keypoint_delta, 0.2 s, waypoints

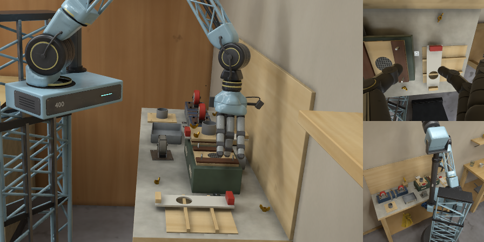R 171 493 1344, -1 100 -9, -1 -9 -100, 78, tips 0 -58 176, 30 120 162, 0 43 178, -30 125 157. Camera 672, 2 30 95, 100 -6 0

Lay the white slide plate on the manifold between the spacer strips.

R525504462522500448421498561t500522500i500505496m500489500r500500500
